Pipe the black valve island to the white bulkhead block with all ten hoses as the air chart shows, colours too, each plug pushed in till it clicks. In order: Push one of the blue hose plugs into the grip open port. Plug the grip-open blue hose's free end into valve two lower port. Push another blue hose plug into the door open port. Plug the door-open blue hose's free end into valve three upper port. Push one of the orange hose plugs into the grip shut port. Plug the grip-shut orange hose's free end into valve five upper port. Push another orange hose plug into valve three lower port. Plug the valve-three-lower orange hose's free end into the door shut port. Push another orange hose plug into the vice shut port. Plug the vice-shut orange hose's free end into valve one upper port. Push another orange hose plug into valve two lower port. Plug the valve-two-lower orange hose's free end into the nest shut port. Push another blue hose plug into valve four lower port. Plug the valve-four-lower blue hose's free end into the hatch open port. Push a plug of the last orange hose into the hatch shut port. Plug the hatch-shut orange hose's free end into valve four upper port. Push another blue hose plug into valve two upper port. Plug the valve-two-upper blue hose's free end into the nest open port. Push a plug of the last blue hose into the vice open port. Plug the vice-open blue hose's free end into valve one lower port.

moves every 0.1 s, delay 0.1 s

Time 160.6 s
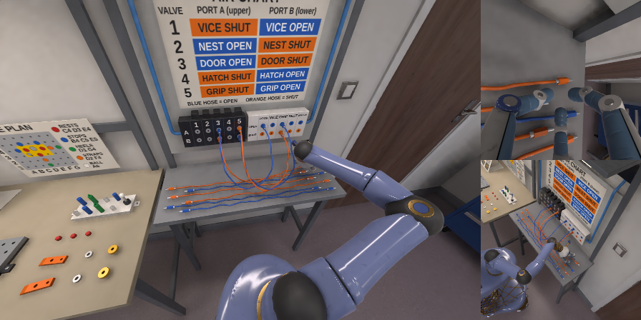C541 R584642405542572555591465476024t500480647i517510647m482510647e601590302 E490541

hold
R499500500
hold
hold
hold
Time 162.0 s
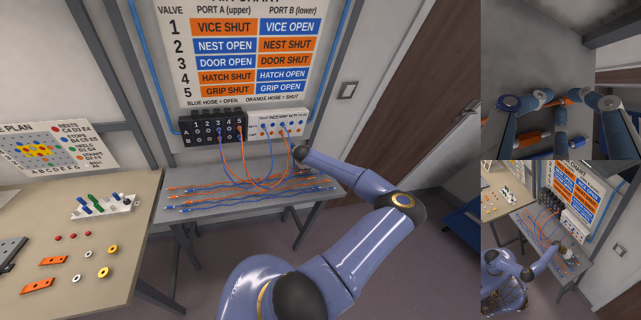C541 R587651413541572556591465479022t500481646i517510647m483510647e599591306 E490541

hold
R501503500
hold
Rt500500501i497498500m502498500
Rt500502501i495497500m504497500
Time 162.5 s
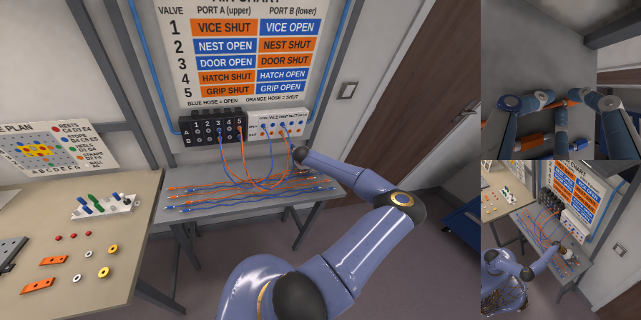C541 R587651413540572557591465479020t500483645i516509647m484510647e599591307 E490541

Rt500502501m504497500
R501502499500500500500t500503501i495497500m504497500
Rt500503501i495497500m504497500
Rt500503501i495497500m504497500
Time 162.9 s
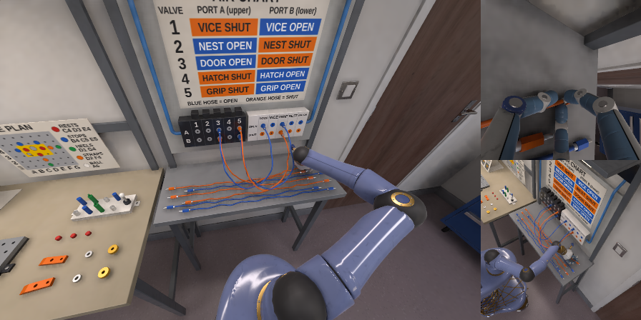C541 R587651413540572557591465479009t500488646i510506647m489508647e599591306 E490541

R501501500t500504501i495497500m505496500
Rt500504500i495497499m505496499
Rt500505500i495497500m506495499
Rt500502499i499499499m507494498
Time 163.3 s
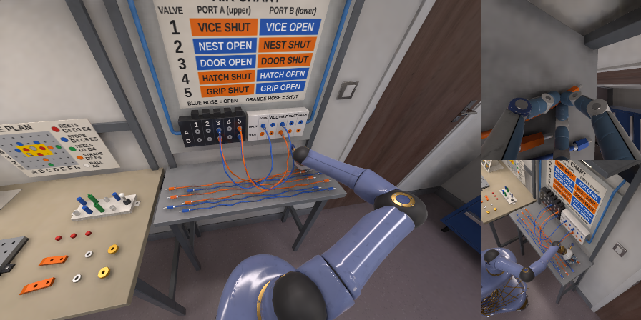C541 R587651413540572557591465479003t500491648i506504648m491507649e599591306 E490541

Rt500506497i492495496m509493495
Rt500509496i490494494m511492493
R500501500
R500498500
R500493500
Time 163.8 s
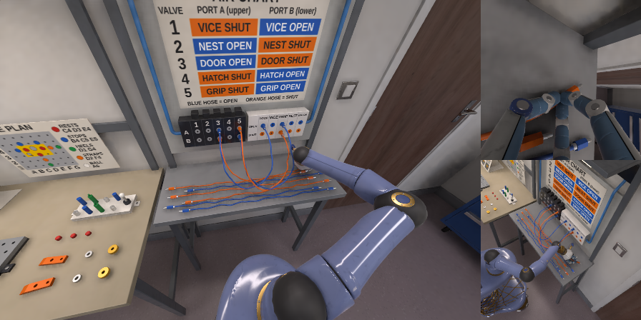C541 R587651413540572557591465479001t500491648i506503648m492507649e599591306 E490541

R499486498
R498482497t500508496i491495495m511491493
R498488498t500509495i490495494m512491492
R499496499t500510495i489494493m513490491
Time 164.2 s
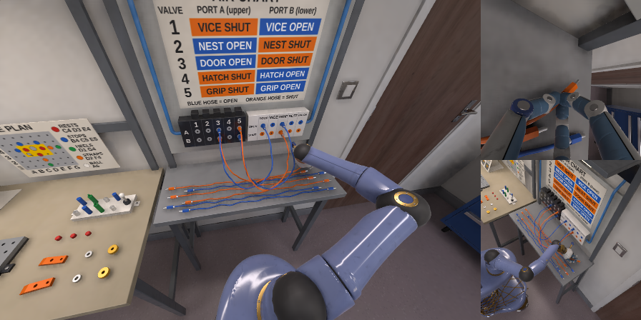C541 R587646412540572557591465479000t500492647i504502647m492507648e598588305 E490541

R500499500t500511494i488493492m514489490
Ri487493491m515489490
Rt500512493i486492490m516488489
Ri503502500
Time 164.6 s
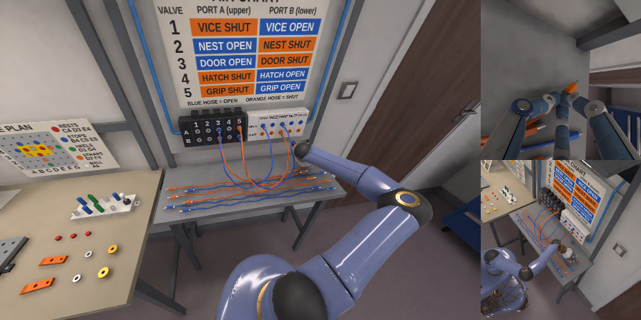C541 R587645412540572557591465479000t500492647i504502647m493507648e598588305 E490541

hold
hold
Rm516488489
hold
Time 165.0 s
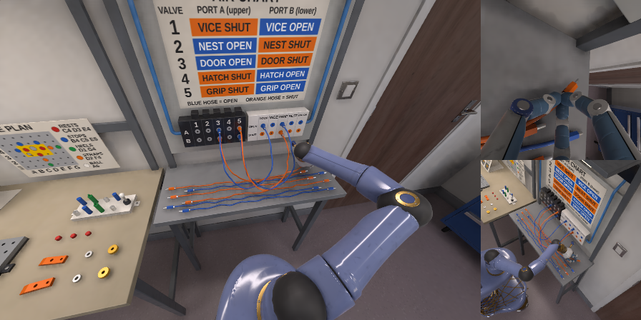C541 R587645412540572557591465479001t500492647i507505647m493506648e598588305 E490541

Rt500512494
hold
hold
hold
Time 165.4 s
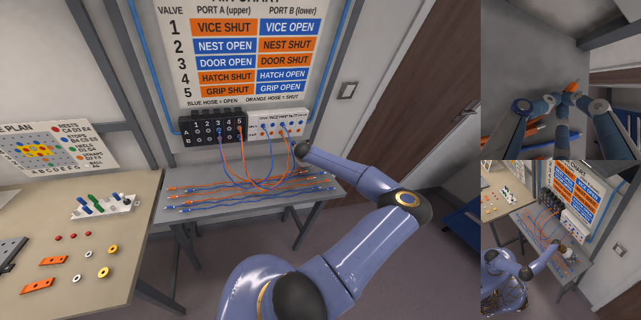C541 R587645412540572557591465479001t500493647i507505647m493507648e598588305 E490541

hold
R499490493501498502500
R498481486501496505500
R499475479502493509500
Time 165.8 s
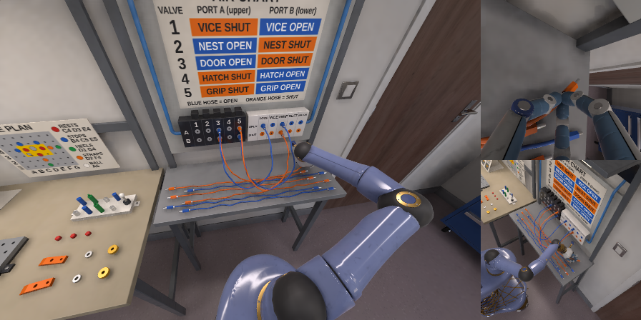C541 R587643410538572558592467480001t500493647i507505647m493507648e600586300 E490541

R499473478503491512500
R498471479504489514500
R496471482505488515500e513503461
R494470484505487516500e510502465
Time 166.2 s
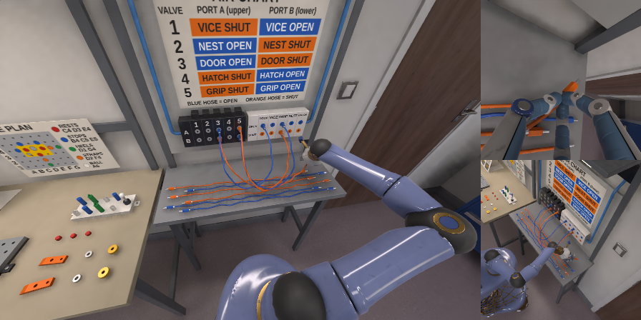C541 R585631402517574565598484492001t500493647i507505647m493507648e606586284 E490541

R493468486505487516500e507501469
R492467486505488516500e504500474
R491466486505488516500e503502477
R490463484505487516500e503503480
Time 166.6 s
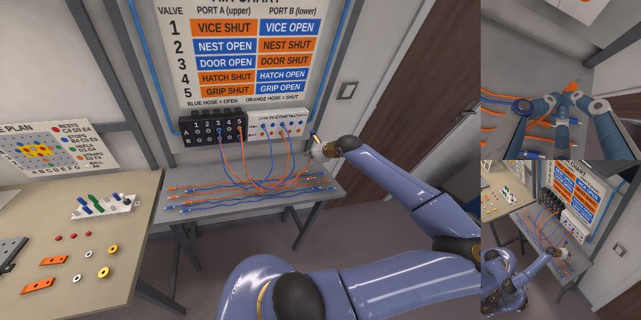C541 R581618396490570571599506508001t500493647i507505647m493507648e608585272 E490541

R489462483505487516500e503504483
R489462481505487516500e504508485
R488463478505487516500e504508486
R485465476505487516500e502504484
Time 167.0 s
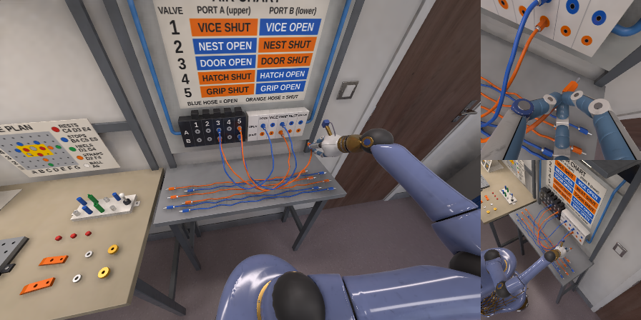C541 R576602388463559571593526527001t500493647i507505647m493507648e609587265 E490541

R479470476505487515500e501503486
R468481483504488515500e501504492
R458493494504489514500e502506502
R452505508503491511500e503507515
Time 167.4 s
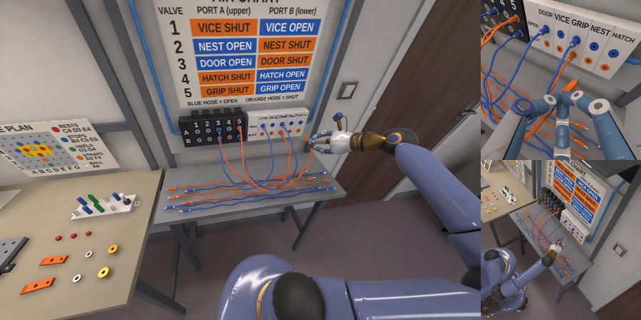C541 R564591380441545567580542543001t500493647i508505647m493507648e609587261 E490541

R452513519502494507500e503507526
R453516526501496504500
R455516528501498503500
R462514526501499502500
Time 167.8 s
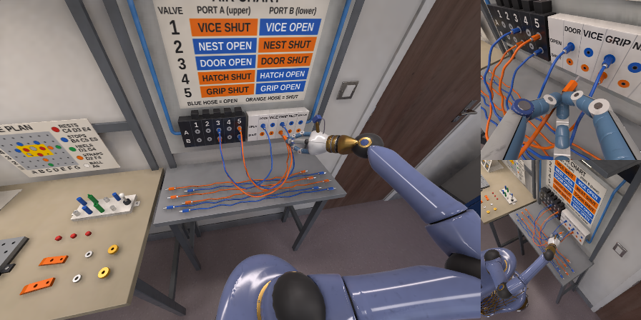C541 R544596388432538563572547550001t500493647i508505647m493507648e609588274 E490541

R470511522
R479508516501500501500
R486506512
R492505508
